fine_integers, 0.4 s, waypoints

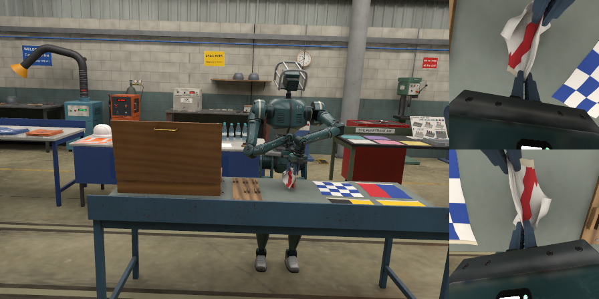R 351 -21 105, 13 2 -99, 21 -98 1, 4. L 454 -3 107, -13 -4 -99, -21 98 -2, 5. Base. Camera 2491 -476 663, -98 1 -20, 0 100 3
35142,-2142,10500,-31156,-3280,-2127,389,45398,-310,10679,3109,-29929,454,505,0,0,0

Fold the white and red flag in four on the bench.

36165,-3205,10737,-30517,-7168,-2138,0,45693,966,11012,6736,-29424,1067,5,0,-19,-1
